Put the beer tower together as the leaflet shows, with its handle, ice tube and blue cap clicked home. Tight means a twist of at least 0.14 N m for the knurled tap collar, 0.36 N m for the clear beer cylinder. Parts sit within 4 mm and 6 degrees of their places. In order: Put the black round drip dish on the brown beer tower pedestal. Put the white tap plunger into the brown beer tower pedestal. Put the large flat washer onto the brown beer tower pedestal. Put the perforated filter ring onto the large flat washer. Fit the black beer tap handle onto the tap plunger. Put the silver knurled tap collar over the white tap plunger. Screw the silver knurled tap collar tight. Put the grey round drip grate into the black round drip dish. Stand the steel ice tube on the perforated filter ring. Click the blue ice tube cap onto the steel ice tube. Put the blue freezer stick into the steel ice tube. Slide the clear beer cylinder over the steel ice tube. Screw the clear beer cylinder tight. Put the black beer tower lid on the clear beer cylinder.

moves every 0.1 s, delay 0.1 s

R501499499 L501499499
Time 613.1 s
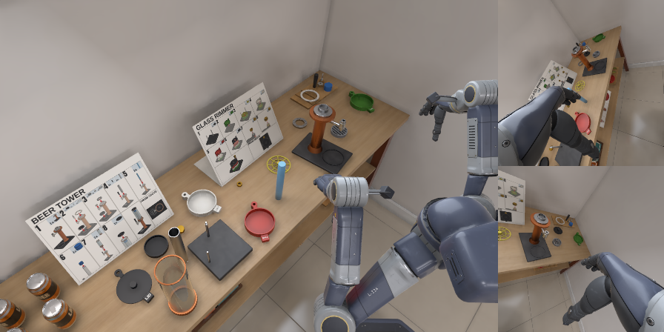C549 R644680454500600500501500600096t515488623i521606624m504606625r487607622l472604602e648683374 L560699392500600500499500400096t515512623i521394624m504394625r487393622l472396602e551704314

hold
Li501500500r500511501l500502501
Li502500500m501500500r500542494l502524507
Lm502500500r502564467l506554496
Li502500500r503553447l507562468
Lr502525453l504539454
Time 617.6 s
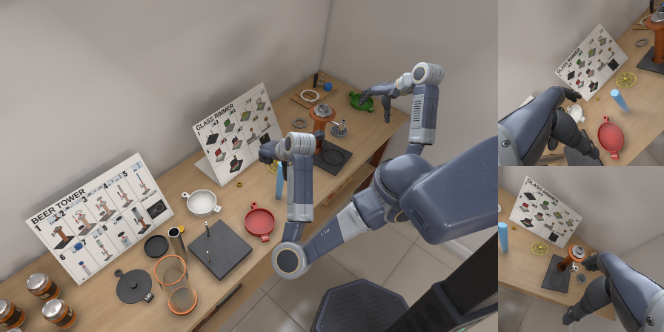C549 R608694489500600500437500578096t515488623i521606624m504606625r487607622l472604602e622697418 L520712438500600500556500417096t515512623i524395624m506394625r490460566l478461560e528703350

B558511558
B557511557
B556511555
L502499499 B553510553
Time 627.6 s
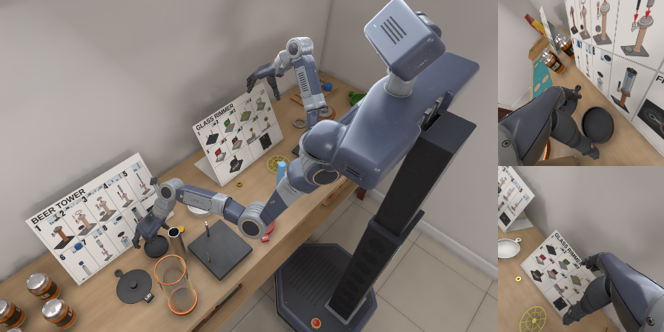C549 R514694512500600500409500542096t515488623i521606624m504606625r487607622l472604602e559697455 L412776407500600500580500560096t515512623i524395624m506394625r490460566l478461560e507722391

L499507499500499501500
hold
L502499500
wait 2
L502506500
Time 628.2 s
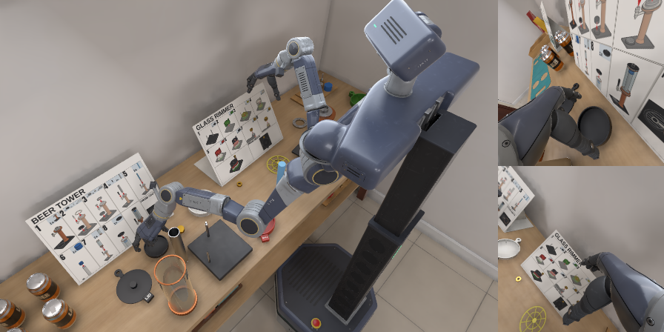C549 R514694512500600500409500542096t515488623i521606624m504606625r487607622l472604602e559697455 L411780406499600500579500562096t515512623i524395624m506394625r490460566l478461560e506722392

L502514499
L502519499500499499500
L502520500
L502516500
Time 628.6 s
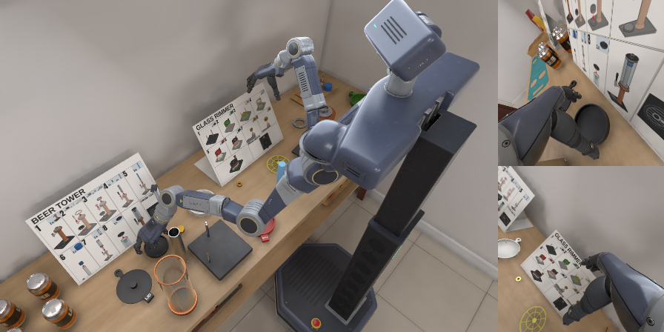C549 R514694512500600500409500542096t515488623i521606624m504606625r487607622l472604602e559697455 L411785406500600500578500562096t515512623i524395624m506394625r490460566l478461560e505721393

L502511499
L502505500
hold
hold
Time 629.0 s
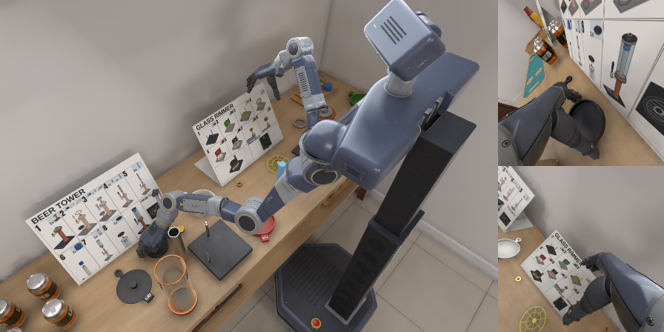C549 R514694512500600500409500542096t515488623i521606624m504606625r487607622l472604602e559697455 L411791406501600500578500562096t515512623i524395624m506394625r490460566l478461560e505721395

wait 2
Lt500495501i500508501m500505500
hold
Li500507501m500505500
Lt500493500i500505500m500505500
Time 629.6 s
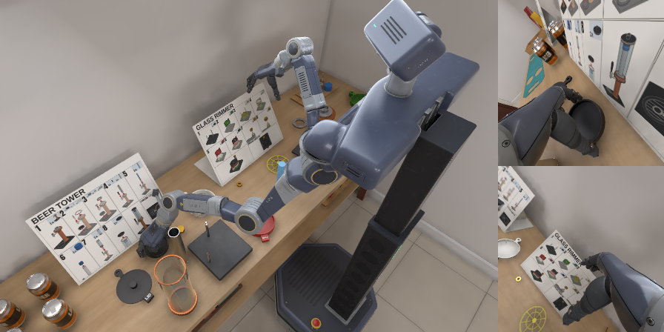C549 R514694512500600500409500542096t515488623i521606624m504606625r487607622l472604602e559697455 L411791406500600500578500562094t515508624i524401625m506397625r490460566l478461560e505721395

Li500505500m500505500
Lt500499500i500499500m500505500
Li500499500m501500500
Lt500489502i499506501m500504500r500499499l501500499
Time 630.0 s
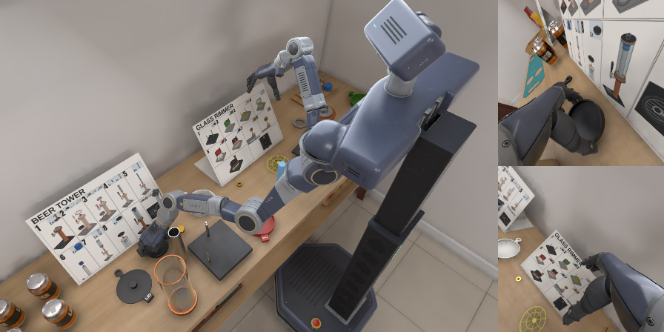C549 R514694512500600500409500542096t515488623i521606624m504606625r487607622l472604602e559697455 L411791406500600500578500562088t515505624i524403625m506402625r490460566l478461560e505721395

Lt500478502i499511501m500507500r500500497l501500497
Lt501472501i499513501m500512500
Li499513501r500500497
Li499514501r500500497l501500497
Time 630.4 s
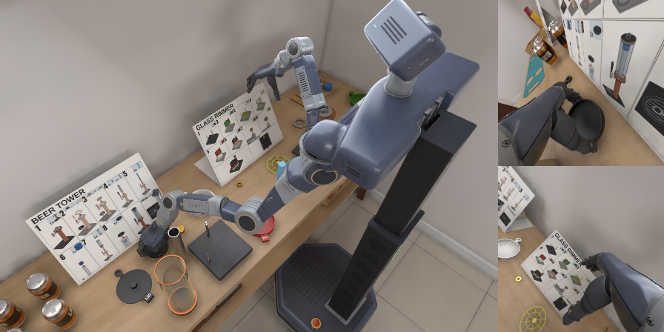C549 R514694512500600500409500542096t515488623i521606624m504606625r487607622l472604602e559697455 L411791406500600500578500562086t515503624i524403625m506402625r490460564l479461557e505721395

Lm500512500
Lr500500497
Lr500500497l500500498
R504497503 L501494499
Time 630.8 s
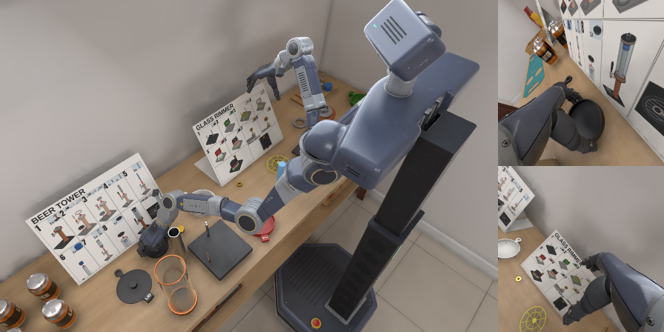C549 R514694512500600500409500542096t515488623i521606624m504606625r487607622l472604602e559697455 L411791406500600500578500562085t515503624i524403625m506402625r490460560l479461555e505721395

R509493508 L501486499
R516488514 L502478500r500499498l500499498e501500494
R522483520e488481511 L503473501500501500500e501500493
R527479525e483468508 L507470506500503500500
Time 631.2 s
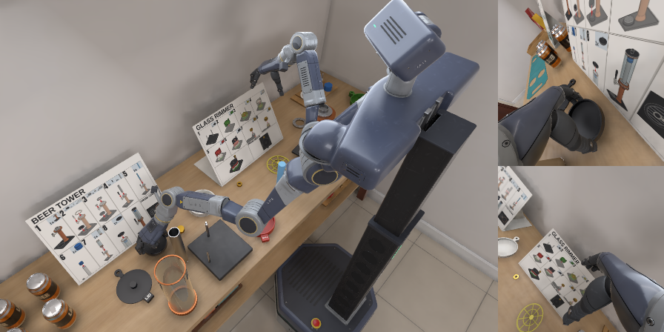C549 R518691517500600500409500542096t515488623i521606624m504606625r487607622l472604602e557696458 L411784406500600500578500562085t515503624i524403625m506402625r490460558l479460552e505721393

R529477527e482458508 L513468511500507500500t501476500r499499499l500499499
R528477526e484455509 L520468517500510500500
R525480523e488458509 L527470522500513500500
R520485518e492468507 L533471523500514500500r500498500l500499500
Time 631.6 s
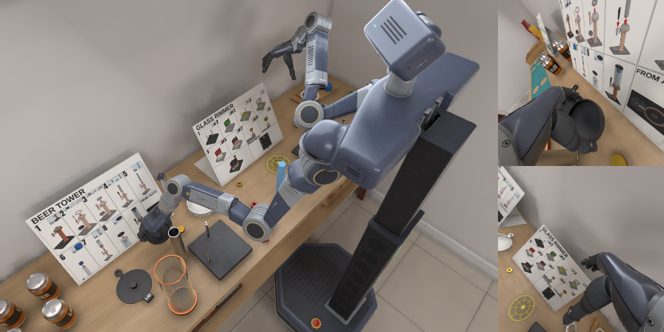C549 R530681528499600499409500542096t515488623i521606624m504606625r487607622l472604602e550679462 L418771412500600500585500552085t515503624i524404625m506402625r490459556l478459551e511725390

R515489513e496476508 L536471519500514500500
R509493507e498488504 L539473515500514500500
Re500495502 L541475511500513499500
R502499500 L542478509500512499500
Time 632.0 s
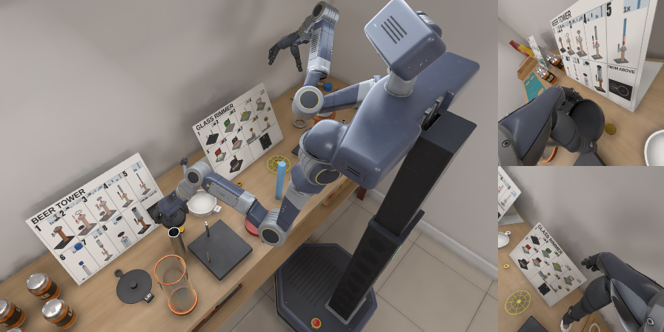C549 R535677533500600500409500542096t515488623i521606624m504606625r487607622l472604602e547668464 L434759420499600500594501533085t515503624i524404625m506402625r490457557l478458551e522730389

R502499500500499500500 L543479509500513500500
R502500500 L542482509500512500500
L537484508500510500500
L528488506500507499500e515505503
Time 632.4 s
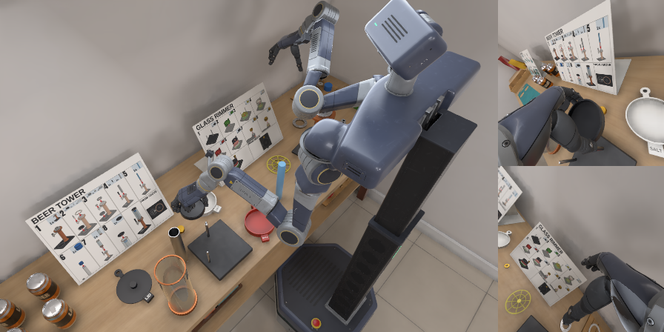C549 R535677533500600500409500541096t515488623i521606624m504606625r487607622l472604602e547667465 L451750424499600500599501516085t515503624i524404625m506402625r490457557l478458551e537733391

L519491504500504499500
L511494503
hold
hold
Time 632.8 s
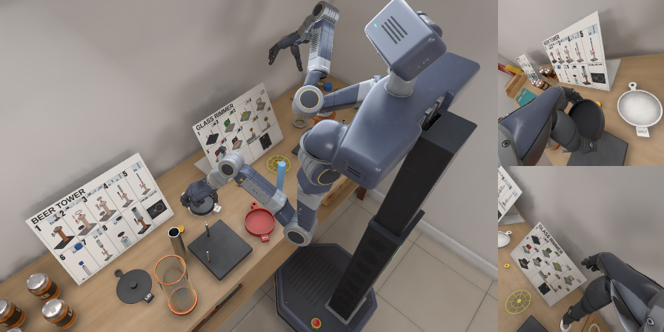C549 R535677533500600500409500541096t515488623i521606624m504606625r487607622l472604602e547668465 L458747426500600500599500510085t515503624i524404625m506402625r490457557l478458551e543735392

hold
B499497501
L502499500 B497490505
B494479511
B490468516
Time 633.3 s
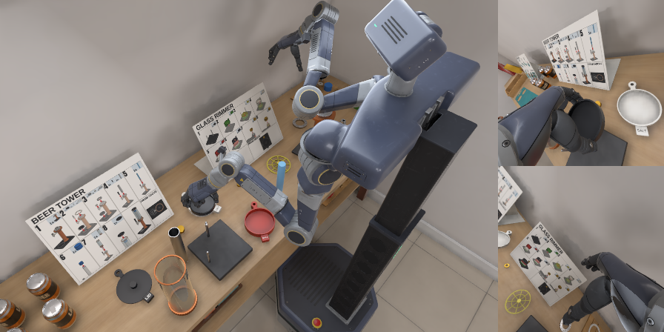C549 R535677533500600500408500540096t515488623i521606624m504606625r487607622l472604602e549668465 L459747425500600500599500511085t515503624i524404625m506402625r490457557l478458551e545735393

B487458520
B485450524
B484444528
B483440530
